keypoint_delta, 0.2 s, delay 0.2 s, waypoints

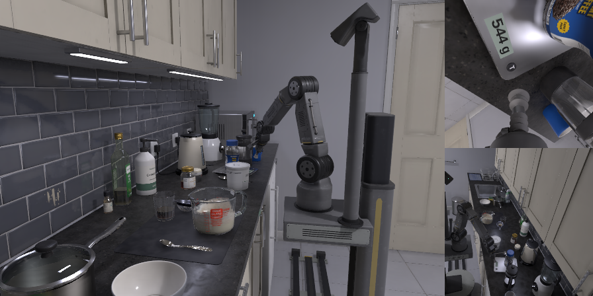R 180 349 1676, -20 88 43, -84 -38 38, 40. Base. Camera 442, 0 17 98, 100 1 0

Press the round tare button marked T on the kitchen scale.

R502506499499500503498499501 B500500500
